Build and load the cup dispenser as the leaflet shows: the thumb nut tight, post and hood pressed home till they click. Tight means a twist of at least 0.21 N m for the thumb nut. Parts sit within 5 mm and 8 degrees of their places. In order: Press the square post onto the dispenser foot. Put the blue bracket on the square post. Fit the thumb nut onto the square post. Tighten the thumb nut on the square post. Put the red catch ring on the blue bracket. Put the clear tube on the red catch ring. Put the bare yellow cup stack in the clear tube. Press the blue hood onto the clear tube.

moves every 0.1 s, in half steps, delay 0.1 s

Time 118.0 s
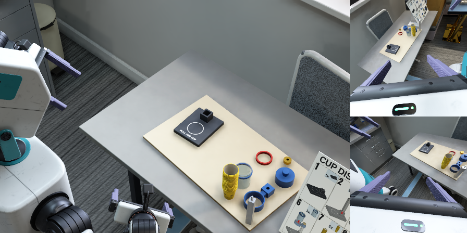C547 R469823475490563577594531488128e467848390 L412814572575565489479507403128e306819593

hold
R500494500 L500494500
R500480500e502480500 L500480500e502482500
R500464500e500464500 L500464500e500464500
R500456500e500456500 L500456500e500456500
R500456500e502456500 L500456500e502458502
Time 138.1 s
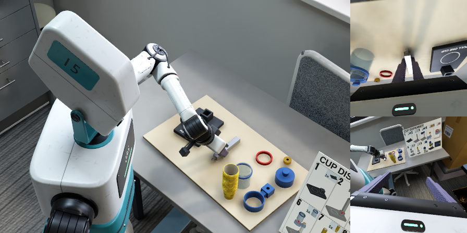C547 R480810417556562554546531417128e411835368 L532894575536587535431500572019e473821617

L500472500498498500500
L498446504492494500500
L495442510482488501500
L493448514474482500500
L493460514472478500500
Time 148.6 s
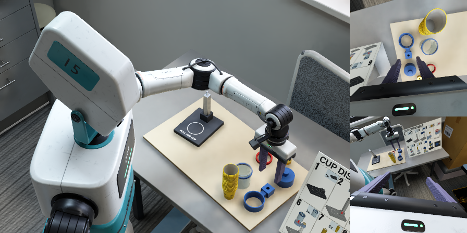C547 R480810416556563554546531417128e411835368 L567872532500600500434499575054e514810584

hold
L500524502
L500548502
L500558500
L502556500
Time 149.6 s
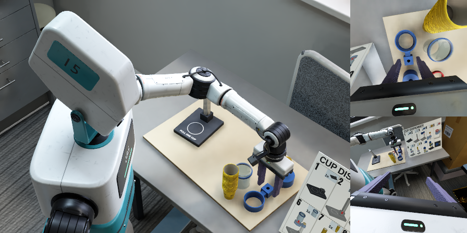C547 R480810417556562554546531417128e411835368 L567894532500600500434500575054e512818582

hold
L500500500
hold
L500500500500500500460
L500500500500500500460
L500500500500500500460
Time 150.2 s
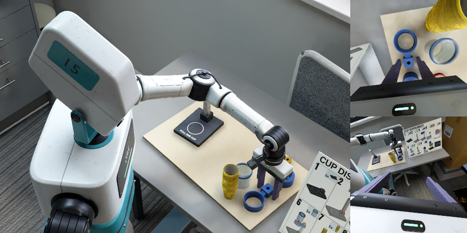C547 R480810417556562554546531417128e411835368 L567895532500600500434500575032e512819582

L500500500500500500460
L500500500500500500490
L500500500500500500490
L500494500500500500490
L500474500
L500448500
L500422502
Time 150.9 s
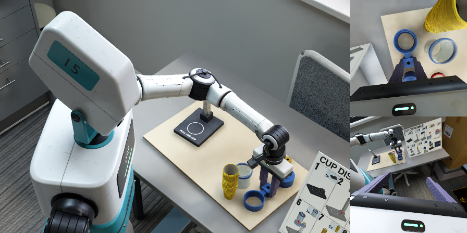C547 R481810417556562554546531417128e411835368 L567889532500600500434500575031e512816583

L500408506
L502414528
L503426554500498502500
L501446576500496502500
L497464590500494500500
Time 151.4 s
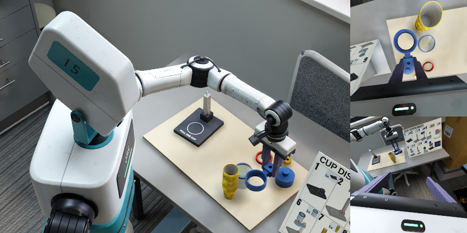C547 R480810416556562554546531417128e411835368 L568869541500600500433500574031e510807591

L484472593500494500500
L471474590500496500500
L457476585500496502500
L447480581500496502500
L441480578
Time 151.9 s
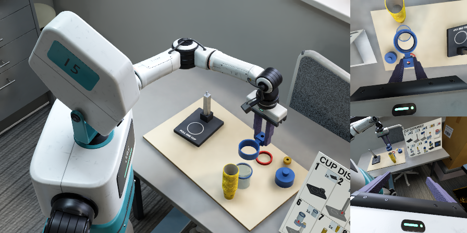C547 R481810417556562554546531417128e411835368 L558861567500600500430501571031e495803609

L438480576500496502500
L438480574500496502500
L438478574500496502500
L438480576500496502500
L438480576500496502500
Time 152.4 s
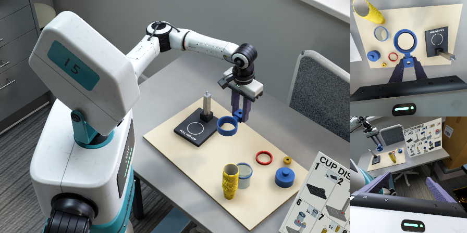C547 R480810417556562554546531417128e411835368 L541856588500600500427500569031e474797622

L438480576500496502500
L438480576
L440488576500496500500
L442498574
L455512559502498502500
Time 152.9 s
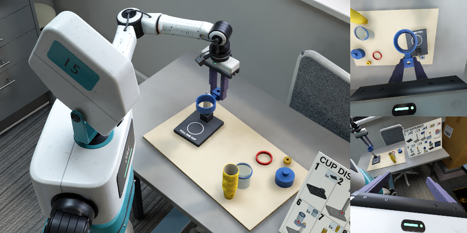C547 R480810417556562554546531417128e411835368 L525852607501600500425501566031e450789627

L472520542
L487514523
hold
hold
hold
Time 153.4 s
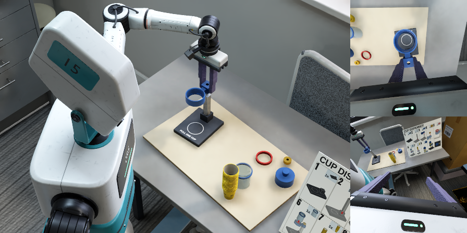C547 R480810417556562554546531417128e411835368 L520855615500600501425499566031e446787627

L502500500
L502504500
L500510500
L500512500
L500510500
L500510500
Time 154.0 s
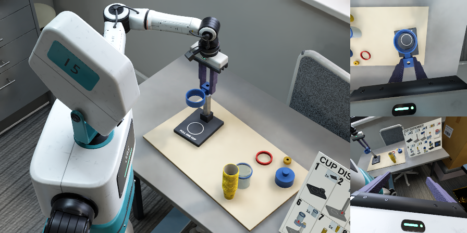C547 R480810417556562554546531417128e411835368 L520857615500600501425499566031e446787627

L500512500
L500512500
L500510500
L500510498
L500512498
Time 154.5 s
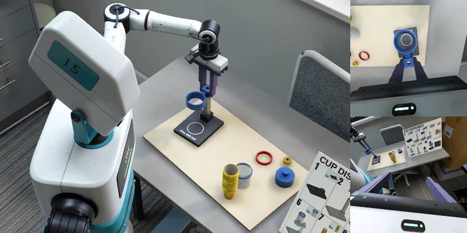C547 R480810417556562554546531417128e411835368 L520860615500600501425499566031e446787627

L500512500
L500510502
L500510500
L500512502
L502512502
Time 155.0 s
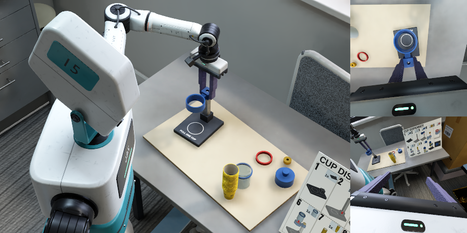C547 R480810416556562554546531417128e411835368 L520863615499600500425499566031e447787627

L502510500
L502512500500500498500
L500512502
L500510502
hold
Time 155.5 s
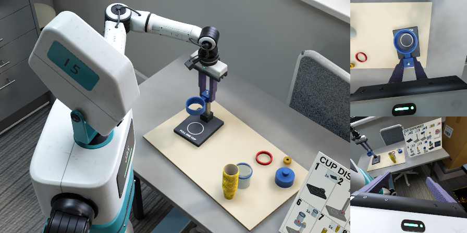C547 R480810416556562554546531417128e411835368 L520866615500600500425500566031e447787627

L502502500
hold
hold
L500500500
hold
hold
hold
L500500500500500500524
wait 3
